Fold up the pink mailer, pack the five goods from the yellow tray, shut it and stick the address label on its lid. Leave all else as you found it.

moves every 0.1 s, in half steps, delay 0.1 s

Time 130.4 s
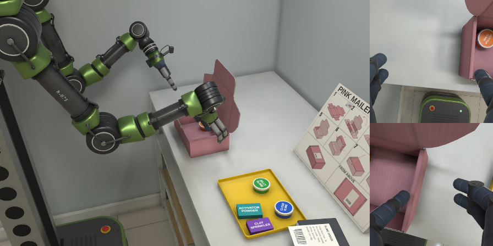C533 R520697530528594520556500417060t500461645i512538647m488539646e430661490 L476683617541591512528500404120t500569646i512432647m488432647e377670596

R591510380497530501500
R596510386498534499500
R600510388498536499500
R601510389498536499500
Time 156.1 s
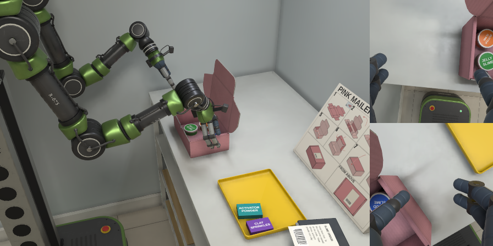C533 R520697522530595493479500402060t500461645i512538646m488538646e419666489 L476683617541591512528500404120t500569646i512432647m488432647e377670596

R542506359501486514500
R542506359501486514500
R542508359501484514500
R542508359501484514500
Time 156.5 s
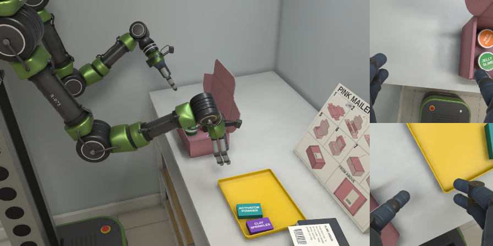C533 R526698501523597496487499401060t500461645i512538646m488538646e428663483 L476683617541591512528500404120t500569646i512432647m488432647e377670596

R543506357502484515500
R542506359502486515500
R542506359502486515500
R540506367501486514500
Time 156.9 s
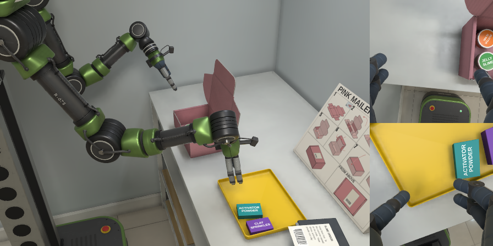C533 R533700479516599499496500400060t500461645i512538646m488538646e440656474 L476683617541591512528500404120t500569646i512432647m488432647e377670596

R529502403
R516500444
hold
hold
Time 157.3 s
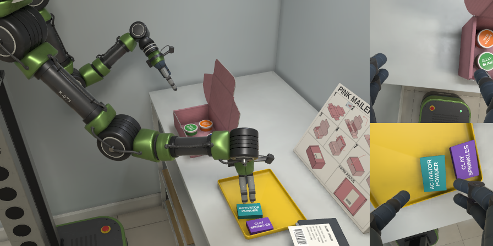C533 R538701464510599500501500400060t500461645i512538646m488538646e448649468 L476683617541591512529500404120t500569646i512432647m488432647e377670596

hold
hold
R502534504500498500500
R505566508
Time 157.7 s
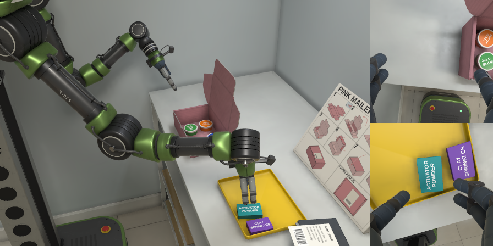C533 R538701464510599500501500400060t500461645i512538646m488538646e448649467 L476683617541591512529500404120t500569646i512432647m488432647e377670596

R505582508
R503576507
R502560504
R498548503
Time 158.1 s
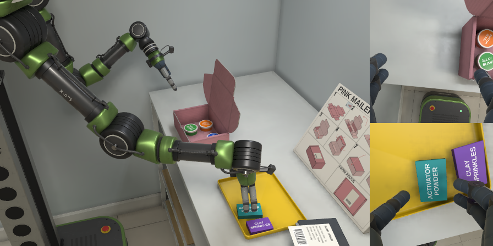C533 R539714465510600500502500400060t500461645i512538646m488538646e450647468 L476683617541591512529500404120t500569646i512432647m488432647e377670596

R497530501
R497516501
R498508503
R497506505
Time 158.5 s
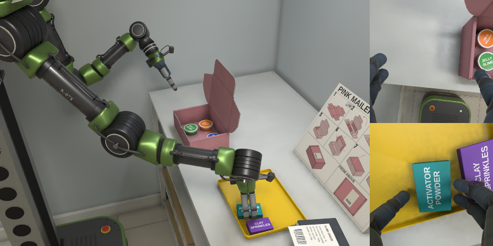C533 R539718465510599500502500400060t500461645i512538646m488538646e451647467 L476683617541591512529500404120t500569646i512432647m488432647e377670596

R498508508
R498508508
R496508510
R496506510
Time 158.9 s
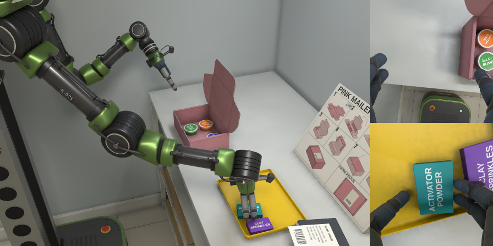C533 R539719466510599500502500400060t500461645i512538646m488538646e451647468 L476683617541591512529500404120t500569646i512432647m488432647e377670596

R498504508
hold
hold
hold
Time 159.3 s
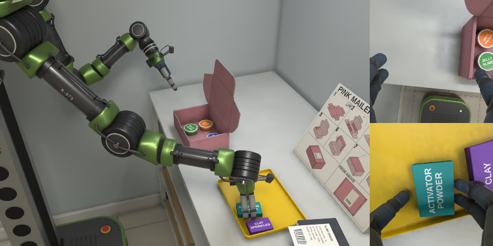C533 R539720467510599500502500400060t500461645i512538646m488538646e451647468 L476683617541591512529500404120t500569646i512432647m488432647e377670596

hold
hold
R496496502m500499500
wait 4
Rt500505500i500495500m500495500
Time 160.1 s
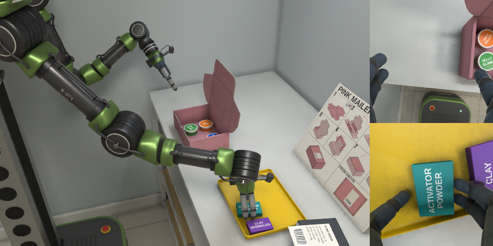C533 R539720467510599500502500400060t500461645i512538646m488538646e450647468 L476683617541591512529500404120t500569646i512432647m488432647e377670596

hold
Rt500505500i500495500m500495500
Rt500505500i500495500m500495500
Rt500505500i500495500m500495500
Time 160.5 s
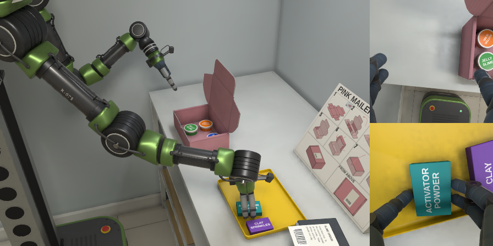C533 R539720467510599500502500400048t500467645i512532646m488532646e450647468 L476683617541591512529500404120t500569646i512432647m488432647e377670596

Rt500500501i500495500m500495500
Rt500505499
Rt500513496i500492498m500492498
Rt500520494i500488497m500488497
Rt500518495
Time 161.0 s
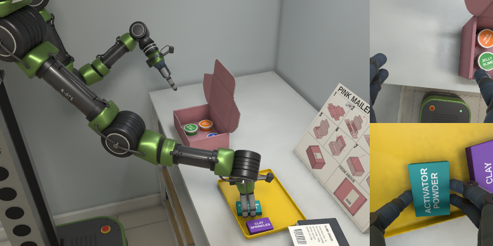C533 R539720467510599500502500400045t500469645i512531646m488531647e450647468 L476683617541591512529500404120t500569646i512432647m488432647e377670596

Ri500486497m500486497
Ri500485497
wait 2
R497492501
R497478501
R497454501
R497420501
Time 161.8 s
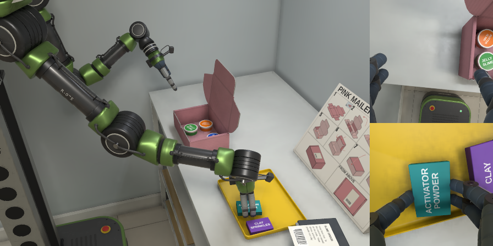C533 R539719467510599500502500400044t500470645i512531647m488531647e450648469 L476683617541591512529500404120t500569646i512432647m488432647e377670596

R499410502
R497430501
hold
hold
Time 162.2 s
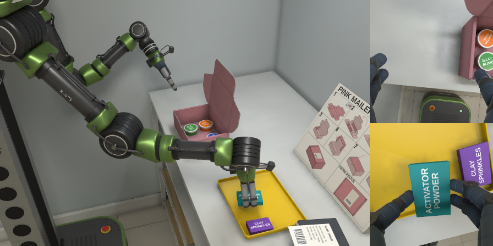C533 R539707467511599500502500400044t500470645i512531647m488531647e449649469 L476683617541591512529500404120t500569646i512432647m488432647e377670596

hold
hold
R481480538500496500500
R464464574500492500500
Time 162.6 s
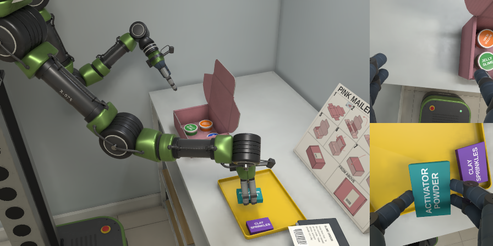C533 R538706468510599500502500400044t500470645i512531647m488531647e448649469 L476683617541591512529500404120t500569646i512432647m488432647e377670596

R446460610500486500500
R437464625500484500500
R433472635500482500500
R432476637500482500500
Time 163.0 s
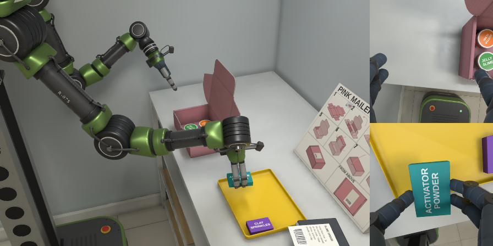C533 R530701486511599500510499400044t500470645i512531647m488531647e441656477 L476683617541591512529500404120t500569646i512432647m488432647e377670596

R429478637500482500500
R429480637502482501500
R429480637502482501500
R430480636502482501500
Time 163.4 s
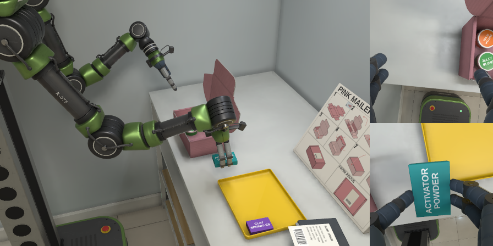C533 R520697507510599501519499402044t500470645i512531647m488531647e433660485 L476683617541591512529500404120t500569646i512432647m488432647e377670596

R434482638500484500500
R436486639500486500500
R442490643
R447496643502494501500
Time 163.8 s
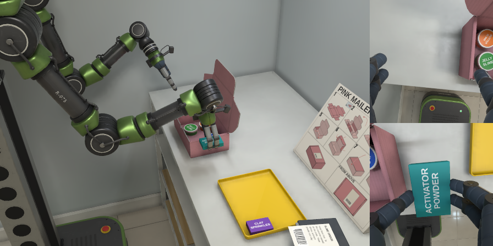C533 R510695529510599502527499404044t500470645i512531647m488531647e428662492 L476683617541591512529500404120t500569646i512432647m488432647e377670596

R450498646
R452500647
R452502647
R452502647
